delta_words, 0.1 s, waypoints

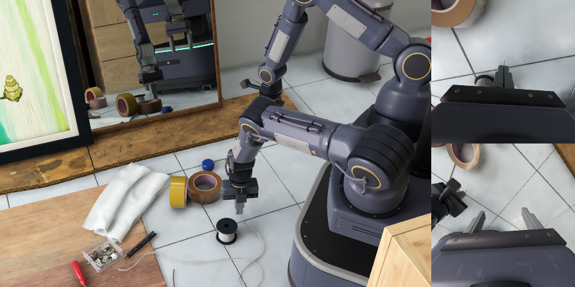R 177 1215 1461, 0 100 0, 42 0 91, 82. L 88 1421 1293, 1 100 -1, 99 -1 11, 0. Camera 1465, 1 66 75, 100 -1 0

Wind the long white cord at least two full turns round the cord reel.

R near 1 tipaway 0 L left 31 down 1 away 10 ccw 2 tipleft 1 close 1
